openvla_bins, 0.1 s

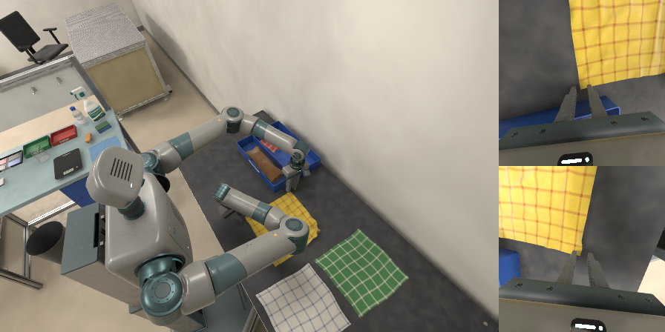R -31 249 1260, 30 52 80, -81 58 -7, 27. L 215 115 1325, -4 71 71, -86 33 -38, 27. Base. Camera 1150, -13 -63 -77

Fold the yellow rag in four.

129 127 120 127 126 130 57 127 124 123 129 130 127 57 128 128 128
